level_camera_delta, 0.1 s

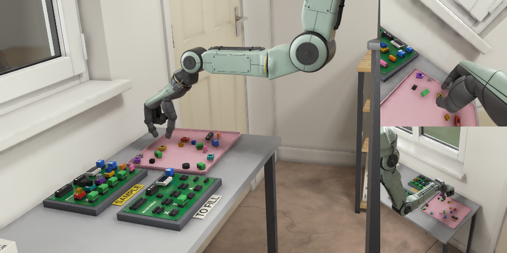R -132 501 1448, -3 100 1, -89 -3 46, 12, tips 19 34 148, 21 79 150, 8 52 89, -13 48 79. Camera 576, -3 32 95, 100 9 0

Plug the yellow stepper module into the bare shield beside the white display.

R497513528501500500501t500499500i500501500m499500501r500500501
